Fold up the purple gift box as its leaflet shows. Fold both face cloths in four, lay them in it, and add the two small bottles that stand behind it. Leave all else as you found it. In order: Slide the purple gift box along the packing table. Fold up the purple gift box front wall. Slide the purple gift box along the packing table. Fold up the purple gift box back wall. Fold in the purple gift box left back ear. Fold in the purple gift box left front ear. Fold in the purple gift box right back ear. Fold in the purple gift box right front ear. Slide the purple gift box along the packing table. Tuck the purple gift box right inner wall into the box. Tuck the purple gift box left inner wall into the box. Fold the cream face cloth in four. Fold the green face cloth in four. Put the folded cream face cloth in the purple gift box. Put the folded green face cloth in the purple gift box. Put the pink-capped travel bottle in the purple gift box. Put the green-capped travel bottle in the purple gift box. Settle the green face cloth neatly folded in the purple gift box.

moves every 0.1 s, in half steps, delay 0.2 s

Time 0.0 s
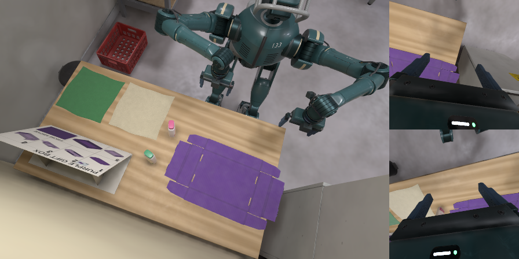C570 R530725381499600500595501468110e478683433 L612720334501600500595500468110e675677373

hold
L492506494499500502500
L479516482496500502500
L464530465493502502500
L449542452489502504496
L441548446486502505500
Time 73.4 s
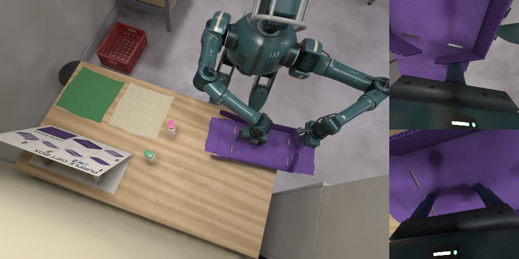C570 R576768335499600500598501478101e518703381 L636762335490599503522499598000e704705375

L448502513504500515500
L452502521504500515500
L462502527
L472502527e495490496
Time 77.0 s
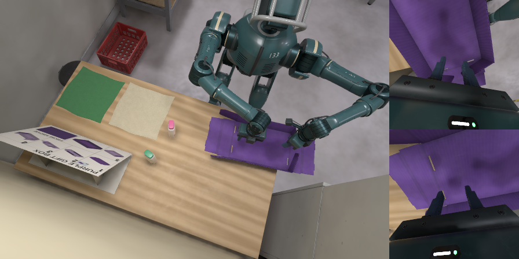C570 R567753332499600499598501478048e514696383 L616748329490599506574504567039e688693361

R465482474497500500488 L495506496494536495507
R465486474497500500500 L494504498494536495500
R463492472496500502494 L495506496495536494507
R463498470494500501500 L495506496495536494500
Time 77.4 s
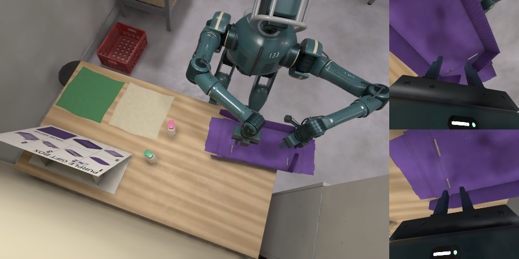C570 R560749326498600495598500478027e511694385 L615749328495600504589503546053e685692360

R464500468494500501495 L495508496494536495509e491496496
R463502470 L492514497495536496500e489496494
R464504471497500500495 L492520497497536498510
R466506469497500500500 L491524498500536497500
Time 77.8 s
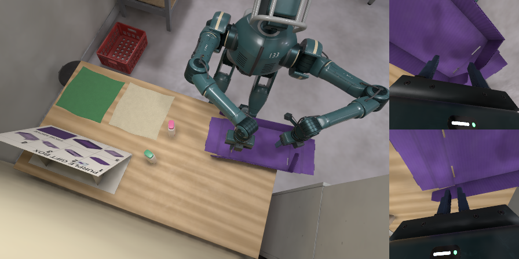C570 R552748320498600492598500478016e509695385 L613750327500600500598500520069e682692358

R464504468496500502497 L491526498501536498511
R464502468496500502500 L491530498500536500500
R466504469496500502494 L491536498500534500500
R469504472497500500500 L494542498500524500500
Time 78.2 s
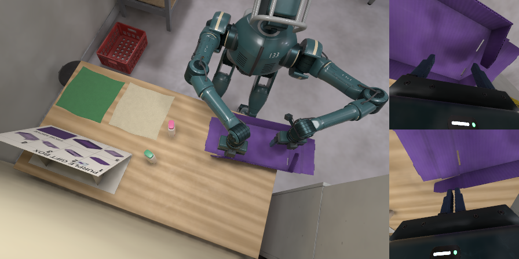C570 R543749313497599490598501478006e510697384 L611756327501600500599499490089e680694355

R472504474497500500500 L497546498500512500500
R479502482 L500540500500504500500
R487500488497500500500 L500528500
R492500494 L500516500
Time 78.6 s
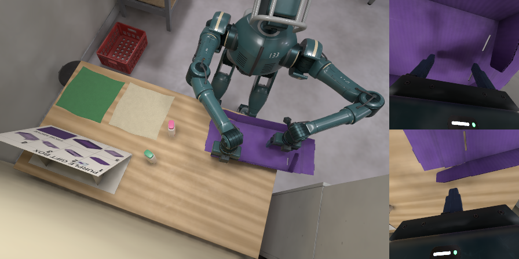C570 R538750307497599488598501478000e511699383 L611765327501600500598499478089e679698354

Le499494502
hold
hold
hold
